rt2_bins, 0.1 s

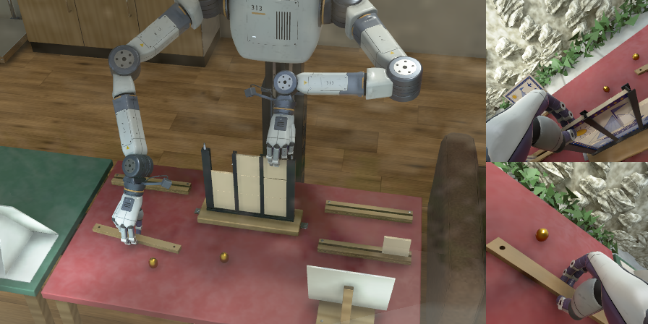R 656 -327 15, 0 0 -100, 99 -13 0, 19, tips 14 29 124, 23 63 125, 6 63 125, -10 43 56, -22 42 51. L 501 77 252, 3 -1 -100, -100 -3 -3, 3, tips 16 -36 124, 24 -54 125, 7 -55 125, -10 -43 56, -22 -42 51. Base. Camera 1880 337 1419, -74 -19 -64, -22 97 -4

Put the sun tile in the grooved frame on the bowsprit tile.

0 128 128 128 128 128 128 243 127 128 128 128 128 128 128 128 128 128 128 128 128 128 128 128 128 128 128 128 128 255 128 131 129 128 126 128 128 127 128 128 128 128 128 128 128 128 128 128
